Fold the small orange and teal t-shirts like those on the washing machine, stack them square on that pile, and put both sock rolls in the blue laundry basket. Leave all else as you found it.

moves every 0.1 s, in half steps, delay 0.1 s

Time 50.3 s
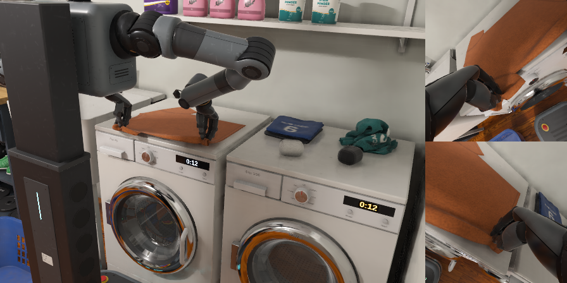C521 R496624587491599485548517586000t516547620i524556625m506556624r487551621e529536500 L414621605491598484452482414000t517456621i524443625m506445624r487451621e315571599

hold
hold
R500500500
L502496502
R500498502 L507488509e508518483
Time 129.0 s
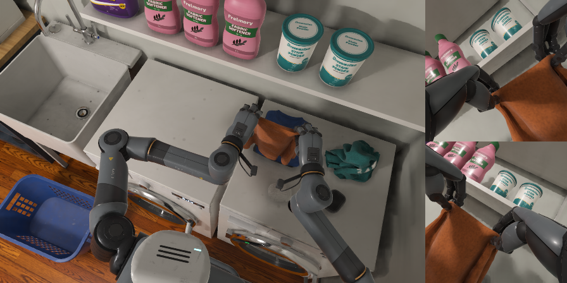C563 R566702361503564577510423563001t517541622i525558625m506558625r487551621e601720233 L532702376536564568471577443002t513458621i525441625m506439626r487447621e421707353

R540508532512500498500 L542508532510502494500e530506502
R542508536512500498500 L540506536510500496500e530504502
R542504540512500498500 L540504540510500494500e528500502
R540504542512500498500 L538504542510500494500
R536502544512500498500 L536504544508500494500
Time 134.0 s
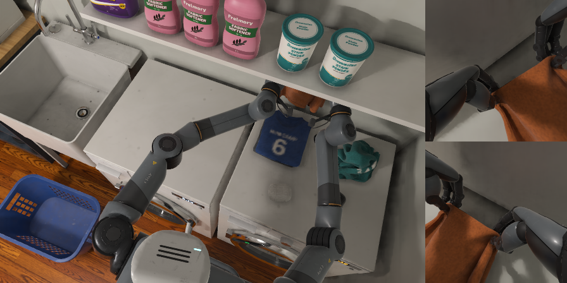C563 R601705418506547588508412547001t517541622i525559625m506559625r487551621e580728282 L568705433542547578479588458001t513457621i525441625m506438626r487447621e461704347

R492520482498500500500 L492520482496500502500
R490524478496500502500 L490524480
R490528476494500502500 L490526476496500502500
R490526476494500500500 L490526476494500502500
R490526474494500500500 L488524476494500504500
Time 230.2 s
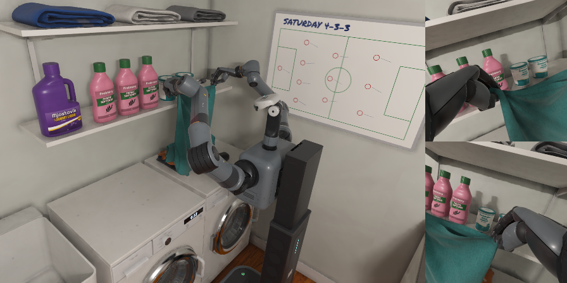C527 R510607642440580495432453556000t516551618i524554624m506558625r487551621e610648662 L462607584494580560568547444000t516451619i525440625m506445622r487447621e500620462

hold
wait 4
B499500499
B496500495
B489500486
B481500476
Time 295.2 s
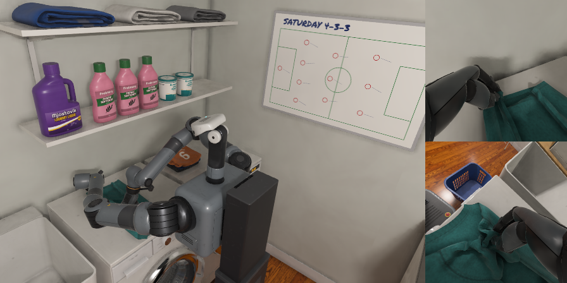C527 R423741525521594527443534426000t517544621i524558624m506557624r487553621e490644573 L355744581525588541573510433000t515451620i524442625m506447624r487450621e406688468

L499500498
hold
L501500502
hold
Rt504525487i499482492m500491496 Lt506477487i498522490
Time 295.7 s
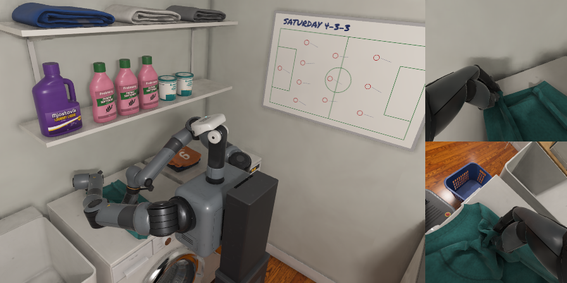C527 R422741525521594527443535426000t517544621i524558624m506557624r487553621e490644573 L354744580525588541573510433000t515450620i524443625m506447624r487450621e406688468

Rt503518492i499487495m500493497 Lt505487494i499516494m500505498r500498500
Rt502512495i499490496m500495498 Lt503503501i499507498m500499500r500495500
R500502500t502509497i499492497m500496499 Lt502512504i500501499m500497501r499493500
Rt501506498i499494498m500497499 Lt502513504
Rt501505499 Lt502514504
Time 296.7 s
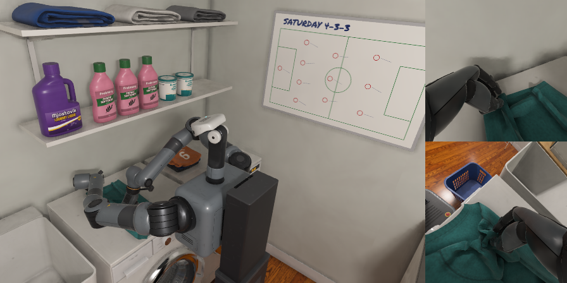C527 R423742525521594527443535426002t517539623i525558624m506558624r487556621e490644573 L355744581525588541573510433010t517467624i525441624m506441624r486440621e406688468

Rt500495501
Rt500495500i500504500m500504500r500504500 Lt500503500i500497500m500497500r500497500
R501500502t500497500 L501500502
hold
hold
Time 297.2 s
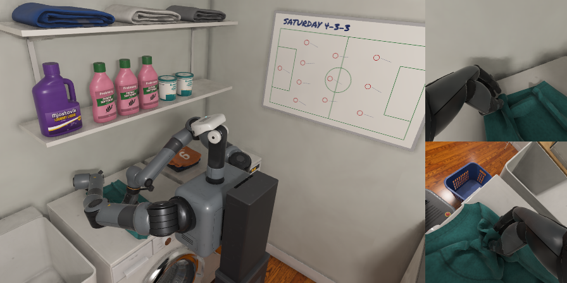C527 R423742526521594527443535426015t517531623i525562624m506562624r486562621e490644573 L355744581525588541573510433014t517469623i525438624m506438624r486438621e406688468

Rt500497500i500503500m500503500r500503500 Lt500503500i500496500m500496500r500497500
R502500499 L502500499
R502500501t500496500i500504500m500503500r500504500 L502500501t500504500i500496500m500496500r500496500
Rt500496500i500504500m500504500r500504500 Lt500504500i500496500m500496500r500496500
R503498503498500501500t500496500r500504500 L503498503t500504500i500496500r500496500
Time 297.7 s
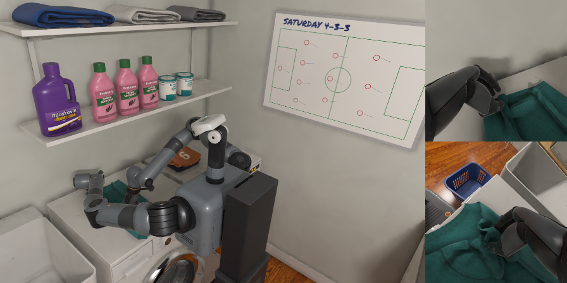C527 R423742526521594527443535426022t517528623i525566624m506566624r486566621e491644574 L355744581525588541573510433022t517472623i525434624m506434625r486434621e406689468

R504492505497502503500t500495500i500504500m500505500r500505500 L503492503497502503500t500505500i500495500m500495500r500495500
R507480509493504506500 L504484501493502506500
R510462512491504507500t500495500i501505500m500505500r500505500 L508470500492502509500t500506500i500495500m500495500r500495500e488478489
R511452516491504507500t500497500i500503500m500503500r500502500 L510462499492502509500t500504500i500497500
R508456512493502506500t500495500i500505500m500504500r500504500 L508466498493502506500t500505500i500496500m500496500r500496500
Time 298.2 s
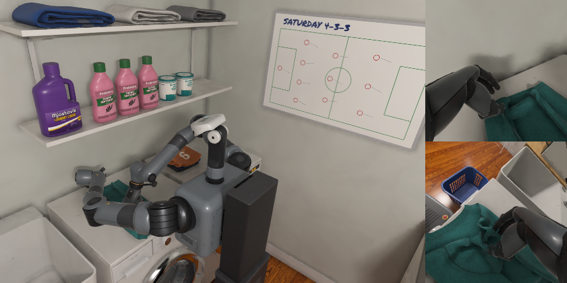C527 R424736528517596522439528426035t517521623i526572624m506573624r485573621e495642577 L356739581521591536572511431036t517479623i526427624m506427625r485427621e405686468

R505468509495502504500t500497500 L506476498
R502484506 L502488499498502501500
L498496499
R500500500 L499500498500500500500
hold
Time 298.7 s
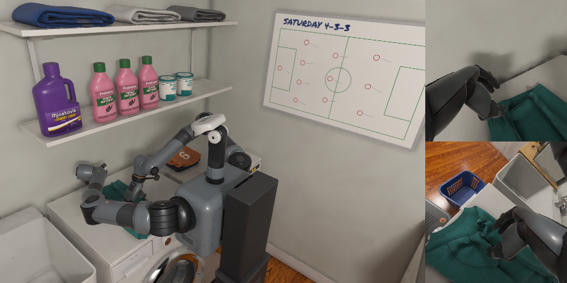C527 R425730530515597519438524426042t517518623i526576625m506576624r485576621e501640580 L357735581520592534571510430043t517483623i526424624m506424625r485424621e403683466

hold
hold
R505492517499506502500e516490506 L500498500498500501500
R509482537495514505500e538484516 L499494498499502502500
R511474553491522507500e555486524 L502490493497502503500
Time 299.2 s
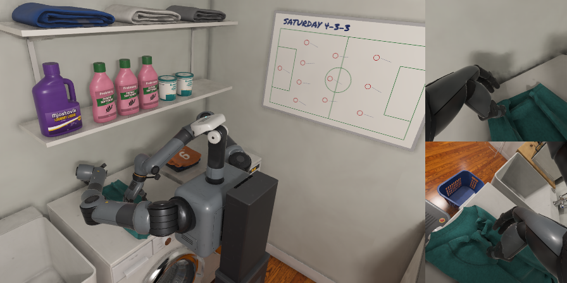C527 R426729534514598517434522428042t517518623i526576625m506576624r485576621e505638582 L357735580519592533570511430043t517483623i526424624m506424625r485424621e403683466

R514470565490526509500 L504490491495502505500
R512470569490528509500 L502490491
R507474569490530509500 L500492492497502503500
R502478566490530509500 L497492490495502504500
R498480565490528509500 L500492492495502504500
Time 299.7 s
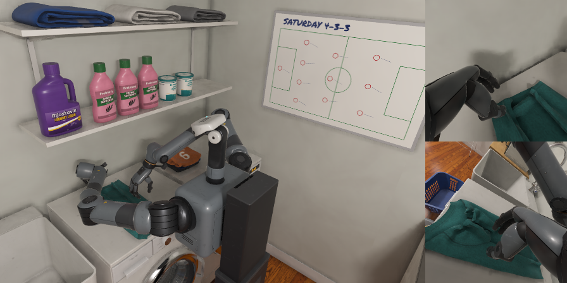C527 R428721551508600504416509447042t517518623i526576625m506576624r485576621e522637588 L357732578516594529569510428043t517483623i526424624m506424625r485424621e402681463

R492482560490528509500e535498507 L500494492497502505500
R488486560490530509500e528496504 L500496492497502505500
R484490554490530509500e522500504 L500496492495502504500
R479494550490528509500e511502503 L498496494
R474498549491530507500 L500500494497502503500
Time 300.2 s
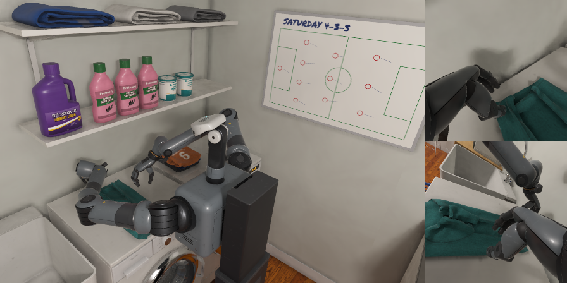C527 R425718565500600494405498469042t517518623i526576625m506576624r485576621e529637590 L356731576513596526567510427043t517483623i526424624m506424625r485424621e401680462

R470502546495532505500 L500502494
R464504548497532505500 L500502494496502501500
R461506546495530505500 L500500494
R460508549495532504500 L499500496499502502500
R459510551495532504500e472508496 L499500498499502502500
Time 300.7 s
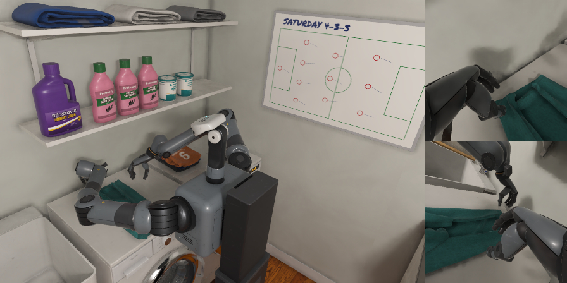C527 R414719580493599489400493502042t517518623i526576625m506576624r485576621e525638589 L356731574511597523566510425043t517483623i526424624m506424625r485424621e401679461

R456510550495532505500 L501500498496502501500
R454510549495532505500 L499500496
R453514547497532505500 L499502496498500501500
R449516546497530505500 L499502496497500503500
R445520541497526503500 L499502498
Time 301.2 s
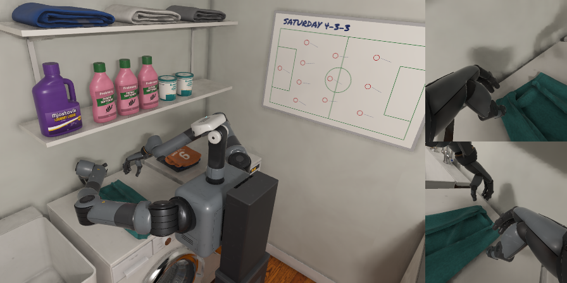C527 R403722591486598487405490528042t517518623i526576625m506576624r485576621e518643589 L356732573511597521565509425043t517483623i526424624m506424625r485424621e401679461

R438526538498522501500e441532484 L499504498499500502500
R432536532501518498500e426536473 L499506498497500503500
R427540523502516499500e422546468 L497508497
R437538518500514500500 L498506499
R452530514500512500500 L500506500499500502500
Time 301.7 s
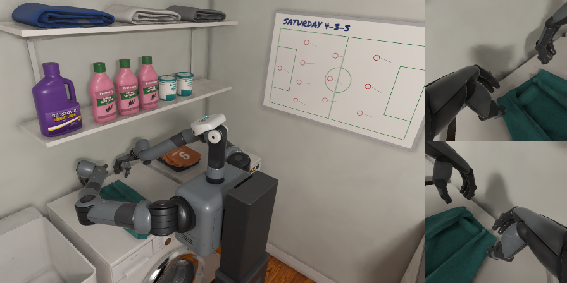C527 R386731600484598488411491545042t517518623i526576625m506576624r485576621e501653584 L355733573508598518565509424043t517483623i526424624m506424625r485424621e401679461

R475516507
L504500501
hold
R500500500
hold
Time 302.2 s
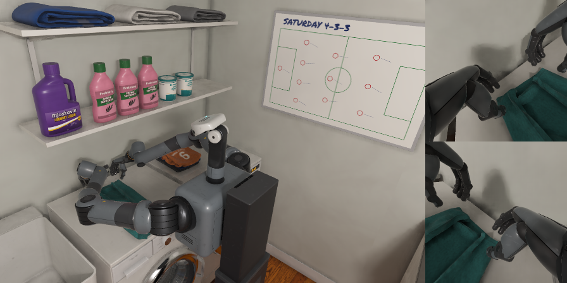C527 R381734602484598489413491549042t517518623i526576625m506576624r485576621e494659580 L356734573507598518565509424043t517483623i526424624m506424625r485424621e401679461

hold
R497510503501504498500 L495510505498500501500
R493520504503508495500t500499500m500501500r500501500 L493520510494502502500i500499500m500499500r500499500
R490532507504510493500 L490530515492502502500
R486540508506512492500 L488538516490502503500
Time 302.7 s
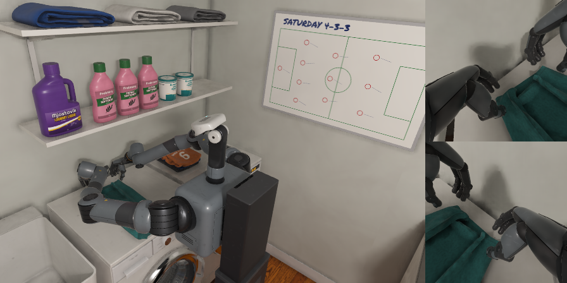C527 R380738603487599491416493553043t516517623i526576625m506576624r485577621e490662577 L354738575507599514564507423043t517483623i526423624m506423625r485423621e403680467

R485542506504510493500 L487542514492502502500
R487540506502506493500 L491542511494500502500
R491532507500502494500 L493536506494500500500
R497526503499500496500 L497528505496500499500
L499514502
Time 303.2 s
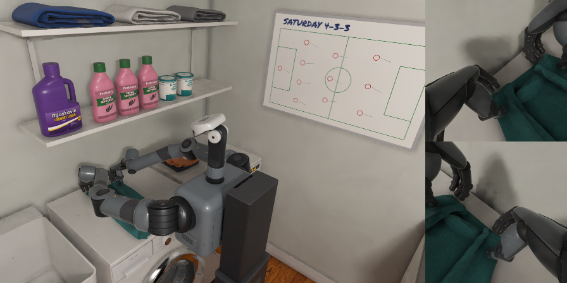C527 R377747605492599493418498557044t517516623i526576625m506577624r485577621e484672570 L352748577507599508563502422044t517483623i526423624m506423625r485423621e410684478

R500508500
R501508502 L499502502
R501508502
Lt500501501
hold
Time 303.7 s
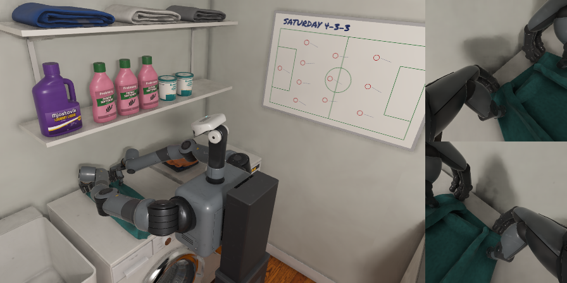C527 R377747605493599493418498557043t517517623i526576625m506577624r485577621e483672569 L352749577507599508563502423044t517484624i526423624m506423625r485423621e411684479

R500508500500500500500
Rt499499501
L499504502
hold
hold
L498504501t500500499
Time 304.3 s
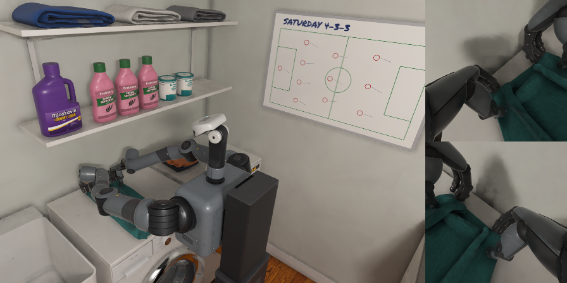C527 R377747605493599492418498557042t517518624i526576625m506577624r485577621e483672569 L352749577507599508563502423044t517484624i526423624m506423625r485423621e411684480

hold
R499508502t500502499i500499500r500495500 Lt500497499r500504500
R499506502t500506499i500497500m500498500r501494500 Lt500492500i500503500m500502500r500506500
R501504502t500503500i500496500m500496500r500497500 Lt500496500i500504500m500504500r500503500
Rt500509499i500496500m500497500r500498500 Lt501488498i499507499m500504499r500503500
R499502502t501518496i499491498m500495499r500497500 Lt502476494i499514497m500508498r500503500
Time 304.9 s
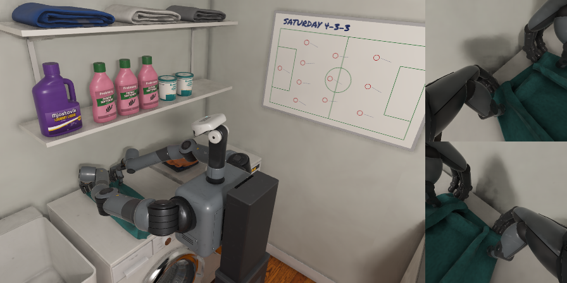C527 R378747605493599492418499557036t517521624i526572624m506574624r485572621e484672569 L352749577507599508563502423035t517478623i526427624m506426624r485428621e411684480

Rt501523494i499489497m500494498r500496500 Lt502473492i499515497m500509498r500504500
R498502499t502519495i499489498m500493499r500496500 L498502501i499512498m500508499r500505500
Rt501508498i500495499r500496500 Lt500495499i500505500m500505500r501506500
Rt500498502i500500501r500496500 Lt499504503i500501501r501506500
Rt499493503r500495500 Lt499507504i500500501r500505500
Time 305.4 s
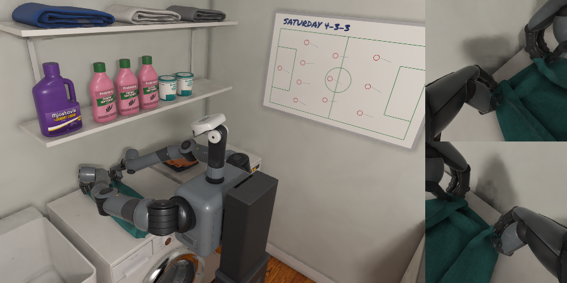C527 R377748605493599493418498557005t519542619i525561622m506566623r486567621e484672569 L352749578507599508563502423002t518456618i525440623m506436623r486435621e411684480

Rt499493503 Lr500504500
Rt499493502i500502501m500500501r500499500 Lt500507503i500497501m500499501r500501500
Rt499491502i500504501m500501501r500503500 Lt500510502i501494501m500497501r500496500
Rt499490502i500505501m500502501r500505500 Lt499512502i501492501m500496501r499493500
Rt499490502 Lt499511502m500496501
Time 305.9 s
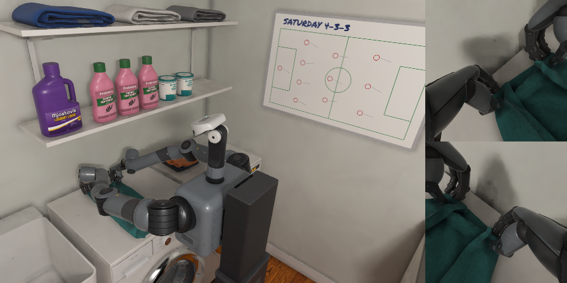C527 R377747605493599493418498557019t517531622i525566624m506567624r486566621e484672569 L352749577507599508563502423018t517468622i525435624m506434624r486435621e411684480

R500502500t500492502r500503500 Lt499509502
Rt500497501i500499500m500499500r500499500 Lt500503501i500501500m500501500r500501500
Rt500503500i500499500m500499500r500495500 Lt500496500m500501500r500505500
R501504502t500503500m500498500r500497500 L500504500t500497500m500502500r500503500
Ri500501500m500499500r500496500 Lt500496499m500501500r500504500
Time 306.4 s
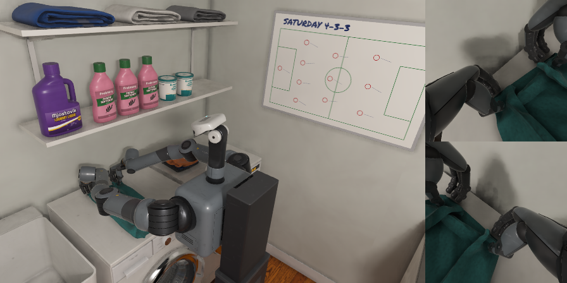C527 R377747605493599493418498557023t517528624i525567624m506567624r486565621e484672569 L352749577507599508563502423023t517472624i525433624m506433624r486435621e411684480

Rt501510497i500496499m500497499r500497500 Lt501489497i500506499m500503499r500503500
Rt500501500i500499500m500498500r500500499 Lt499500500i500501500m500500501r500501500
Rt500502499m500499500r500499500 Lt500495499i500503500m500502500r500501500
Rt500507498i500497499m500498499 Lt501490497i500505499m500504499r500502500
Rt501516495i499492498m500496498r500498500 Lt502484494i499509497m500506497
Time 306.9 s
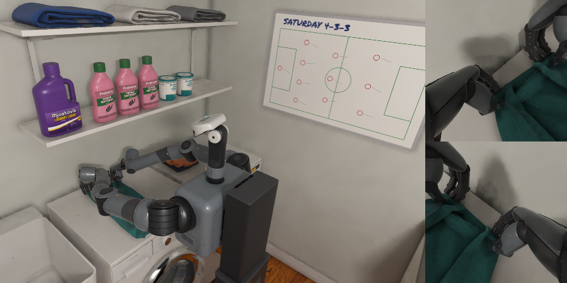C527 R377748605493599493418498557014t518534622i525565624m506564624r486563621e484672569 L352749577507599508563502423010t517463622i525437624m506436624r486438621e411684480

Rt502524491i499487496m500493498 Lt502483494i499510497m500506498r500502500
Rt503524489i499487496m500492498 Lt502486494i499509497m500505498r500502500
Rt503521489i499487495m500493498r500498500 Lt502482491i499512495m500506498
Rt504520489i499485494m500493497r500497500 Lt503480490i499514495m500507498r500502500
Rt504521489m500492497r500497500 Lt503479489i499515494
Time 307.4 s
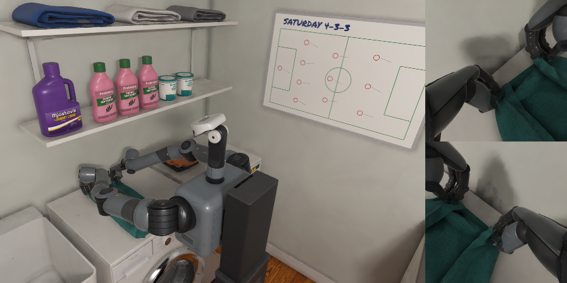C527 R377748605493599493418498557000t517547619i525560623m506560623r486560621e484672569 L352749577507599508563502423000t518454619i525441623m506442622r486441621e411684480

Ri499484494r500497500 Lt503479489i499516494m500506498r500502500
Lt504478488i499517493m500507497r500502500
Rt505521489i499483494m500491497 Li499518493
Rr500499500 Lt504478488m500508497r500502499
Rt505522488m500491497r500499500
Rt505523488i499483493m500490497r500498500 Lt504477487i498519492
Rt505523487m500490496 Lm500508497r500501500
Ri499482493
Rt505524487r500499500
Lt504476487
Ri498482492m500489496r500499500 L502498499
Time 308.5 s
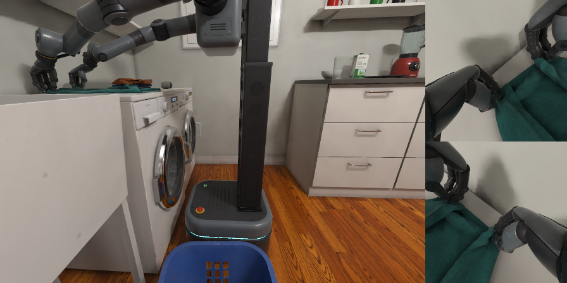C518 R324507501498599490400498499000t516547620i525559624m506558624r487555621e431431533 L320508464501599511596502474000t518454619i525441624m506443623r487445621e425443418

Ri498481492r500499500
Rt505525486m500489495r500499500 Lm500508496r500501500
Rm500489495r500499500 Li498520492m500509496
hold
R503496499r500499500 L502494501
R504486499 L504482499t504475486
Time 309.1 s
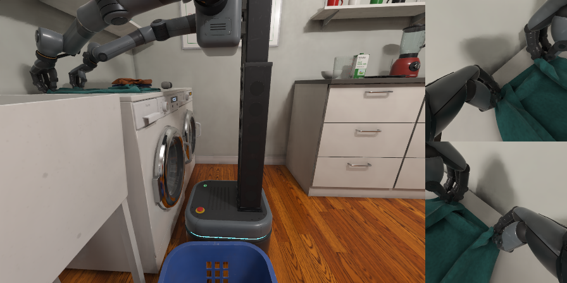C518 R324507501498599490400498499000t516547620i525559624m506558624r487553621e431431533 L320508464501599510596502474000t518454620i525441624m506443623r487446621e425443418

R509474499e500464517 L510468497
R515464499 L514456496
R520460498 L518452496501500498500i498520491e499472455
R522460497i498481492 L522454497
R527460497501500498500 L526456499
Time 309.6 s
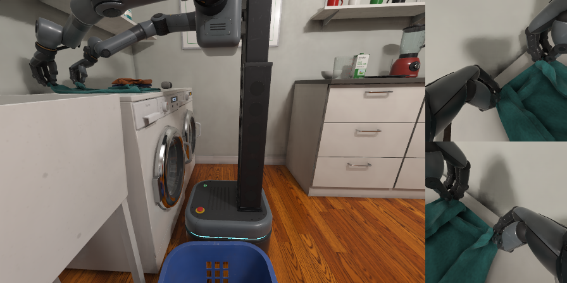C518 R327499500498599490400498499000t516547620i525558624m506558624r487553621e432422539 L322499463501599511596502474000t518453620i525441624m506443624r487446621e424439408

R530460498 L530458498
R533460497499500497500m500489495 L534460495499500497500
R538458494 L538462494
R536462494 L535464496
R531472496501500498500e513466517 L531474496
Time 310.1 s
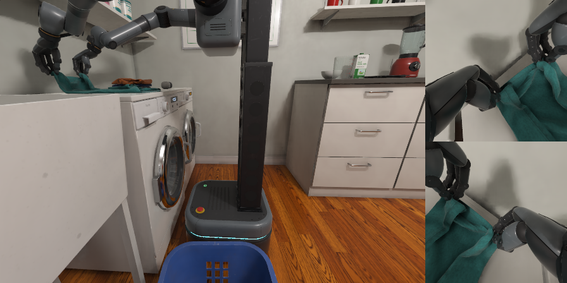C518 R335488499499599490400499499000t516547620i525558624m506558624r487553621e435410548 L331488462502599510597501474000t518453620i525441624m506443624r487446621e426433396

R520482498e508476507 L520484498
R507492498 L509494499501502498500
hold
hold
hold
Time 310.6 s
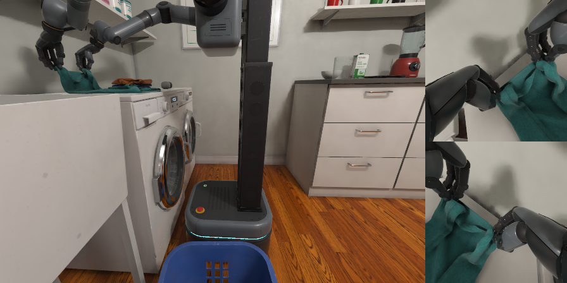C518 R340484498500599490400499499000t516547620i525558624m506558624r487553621e437405550 L335484462502599510596501473000t518453620i525441624m506443624r487446621e428432391

hold
hold
hold
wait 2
R515486499499500496500 L513486498499500497500
R531472496500500494500 L529472497498500493500e506476483
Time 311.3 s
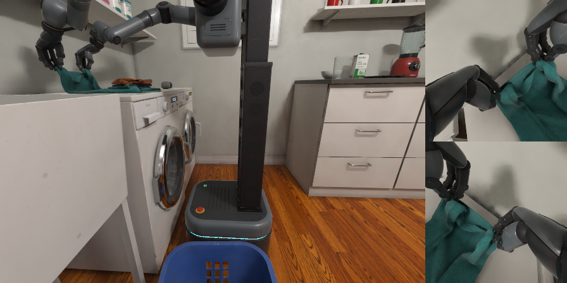C518 R340484498500599490400500499000t516547620i525558624m506558624r487553621e437405550 L335484462503599510596500473000t518453620i525441624m506443624r487446621e428432391

R544458494501500492500 L544458494497500490500
R556452492500500489500 L558454493498500489500
R562454492500500487500 L562454492498500489500
R565462491501500485500e526460518 L562460492496500488500
R565470491501500485500e524464515 L564470493496500486500
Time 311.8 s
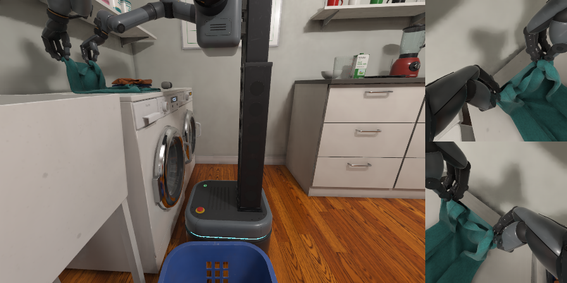C518 R352474497508599490400508499000t516547620i525558624m506558624r487553621e442396556 L348474460510599508596492473000t518453620i525441624m506443624r487446621e431425384

R565478491501500485500e522472516 L567480492496500486500
R567486492501500485500e520478516 L567486492496500486500
R569492490502500484500e520480516 L569492490495500483500
R574496490500500483500e518484515 L573496492495500483500
R574496490500500483500e520484516 L575496492495500483500
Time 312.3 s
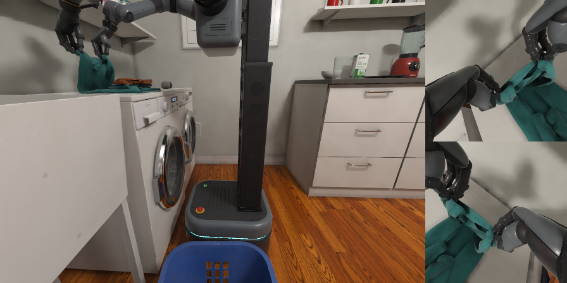C518 R371469494520597490402520499000t516547620i525558624m506558624r487553621e448389560 L366469458522597505594480474000t518453620i525441624m506443623r487446621e436421377

R575498492500500483500e519486513 L575498491495500483500
R573498492502500484500 L573498492495500483500
R569504490502500484500 L569506490495500483500
R567512490500500481500 L567514492496500482500
R565526491500500481500 L565526491496500482500e514496486
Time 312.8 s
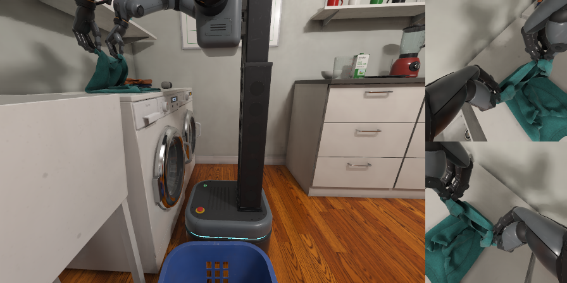C518 R391468492534593490406534500000t516547620i525558624m506558624r487553621e453385564 L386468455536593501591466476000t518453620i525441624m506443623r487446621e441418371

R562536492500500481500 L564536493496500482500e514496486
R562542492500500483500 L561542494495502483500e510504489
R562548492500500483500 L561548494495502483500
R558548493500500487500m500488495 L558548493496500486500
R556548492501498490500e492506497 L556548492497500490500
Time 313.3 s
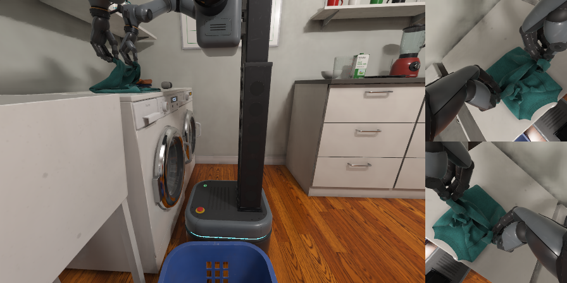C518 R409478489549587490413549500000t516547620i525558624m506558624r487553621e453387565 L404478453550587497584451477000t518453620i525441624m506443623r487446621e444419367

R553548493i498481491e493504495 L553550493
R553552493e492510499 L553552493
R551554493e489516500 L551554493
R549554494t506525486e487518495 L547556493
R537548496e487516495 L535548496
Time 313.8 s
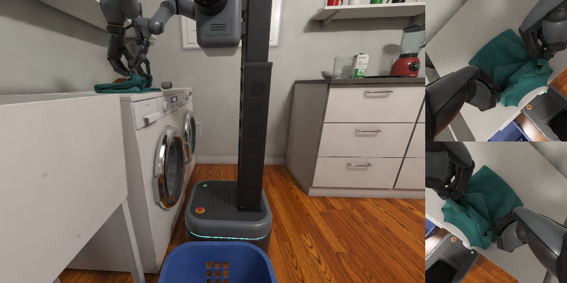C518 R424492487553585491415553499000t516547620i524558624m506558625r487553621e450390564 L419492451553585496582447477000t518453620i525441624m506443623r487446621e448423363

R527536497e489516496 L527536497
R513520498e494508500 L515520499
R504506501498502499500e499502502
hold
R500500500500500500500
